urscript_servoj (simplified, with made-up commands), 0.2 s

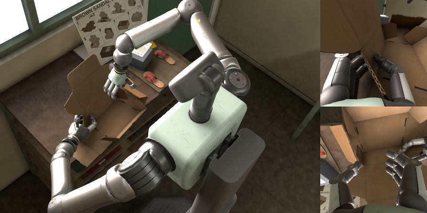R joints 106 27 -113 105 -67 4 75, 532 -105 1011, 10 4 -99, -5 100 4, 60, tips 0 -39 145, 23 38 147, 0 38 147, -23 38 146. L joints 33 40 -67 80 -13 28 128, 576 32 882, 36 -91 -20, -93 -36 0, 0, tips 0 7 144, 23 -20 147, 0 -10 147, -23 -1 145. Torso joints 816. Base. Camera -224 608 2348, 34 -47 -81, -74 -67 8
right: servoj([1.8419, 0.4640, -1.9744, 1.8264, -1.1743, 0.0691, 1.3018])
right: rq_move(134)
right: set_thumb([0.000, -0.039, 0.145])
right: set_index([0.023, 0.038, 0.147])
right: set_middle([0.000, 0.038, 0.147])
right: set_ring([-0.023, 0.038, 0.146])
left: servoj([0.5768, 0.6907, -1.1648, 1.3917, -0.2189, 0.4869, 2.2378])
left: rq_move(255)
left: set_thumb([0.000, 0.007, 0.144])
left: set_index([0.023, -0.020, 0.147])
left: set_middle([0.000, -0.010, 0.147])
left: set_ring([-0.023, -0.001, 0.145])
set_torso([0.816])
set_base([0.000, 0.000, 0.0000])

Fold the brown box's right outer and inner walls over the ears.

right: servoj([1.7969, 0.4181, -2.0090, 1.7952, -1.1311, 0.0274, 1.3193])
right: set_thumb([0.000, -0.040, 0.145])
right: set_index([0.023, 0.038, 0.146])
right: set_ring([-0.023, 0.037, 0.146])
left: servoj([0.5768, 0.6902, -1.1646, 1.3928, -0.2183, 0.4824, 2.2361])
left: set_thumb([0.000, 0.000, 0.140])
left: set_index([0.023, -0.015, 0.145])
left: set_middle([0.000, -0.001, 0.144])
left: set_ring([-0.023, 0.003, 0.143])
set_base([0.000, 0.000, 0.0002])
